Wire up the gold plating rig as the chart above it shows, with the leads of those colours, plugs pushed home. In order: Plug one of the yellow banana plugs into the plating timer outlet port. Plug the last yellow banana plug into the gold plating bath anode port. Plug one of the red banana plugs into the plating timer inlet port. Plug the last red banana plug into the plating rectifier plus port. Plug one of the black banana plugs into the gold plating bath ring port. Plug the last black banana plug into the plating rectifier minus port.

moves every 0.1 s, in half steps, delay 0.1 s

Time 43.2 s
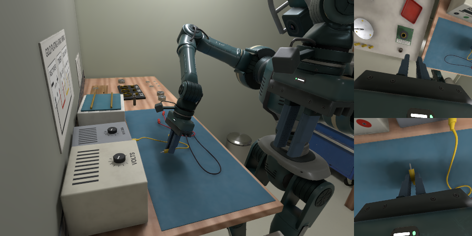C524 R495601416473595487457500590012e512513489 L545545327490599497465500594020e619515311

R464442563500510500500
R457458572500510500500
R451472579500508500500e515490572
R450486582501508502500e514502570
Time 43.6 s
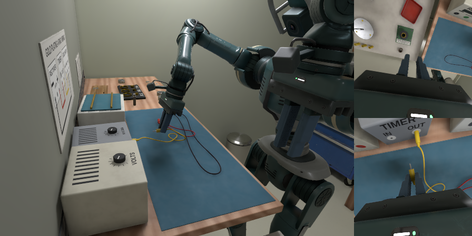C524 R484590433472595489464501593012e515510506 L545545327490599497465500594020e619515311

R450494582501510502500e508528575
R449504584500510500500
R449510584500508500500
R452524577500508500500e510540554
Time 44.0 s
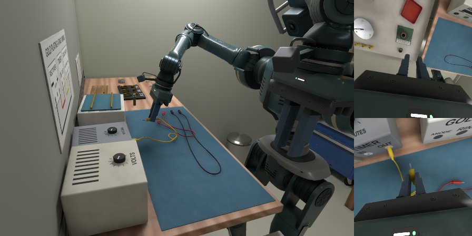C524 R475591450471595490470501595012e518516522 L545545327490599497465500594020e619515311

R456536566500508500500e504546542
R458544544501508502500
R457542520501506502500
R465534504
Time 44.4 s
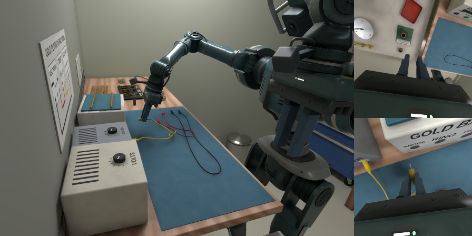C524 R465600460471595492475500597012e517524526 L545544327490599497465500594020e619515311

R475522497
R486510497
hold
hold
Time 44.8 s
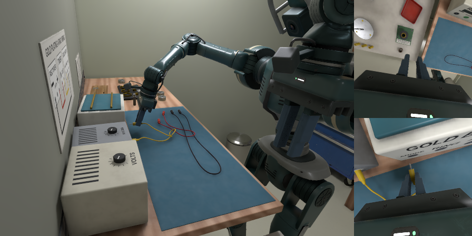C524 R462603460470595492475500597012e516525524 L545545327490599497465500594020e619515311

hold
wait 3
R492498508
R487496514500502500500
R485498511
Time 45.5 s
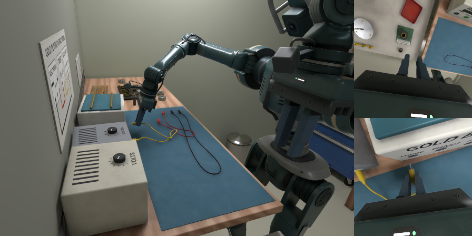C524 R461603461470595492475500597012e516525525 L545545327490599497465500594020e619515311

R486500504
R488500498
R488500497
R485500495
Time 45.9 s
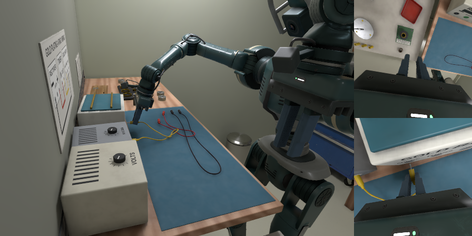C524 R458603462470595493476500597012e515526523 L545545327490599497465500594020e619515311

R481498495
R475496493499500503500
R475498493498500505500
R475496493499500507500
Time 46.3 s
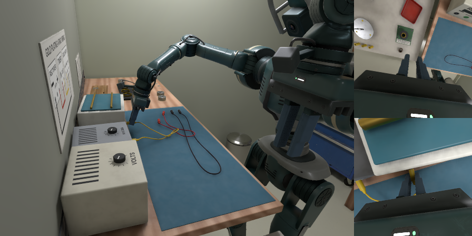C524 R454603461471595493476500597012e514527521 L545545327490599497465500594020e619515311

R473496492499500507500
R471496493
R475496493497500508500
hold
